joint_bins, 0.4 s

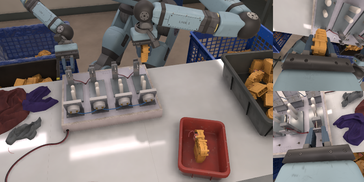R joints 73 21 -98 96 18 -36 67, 633 73 114, 61 62 -50, 71 -71 0, 19. L joints 55 63 -55 125 79 -101 102, 457 338 193, -1 0 -100, 71 -70 -1, 31. Torso joints 237. Camera 1174 774 753, -61 -40 -68, -55 84 0

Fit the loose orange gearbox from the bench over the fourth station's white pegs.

128 128 128 128 128 128 128 37 153 83 108 83 118 121 127 0 128
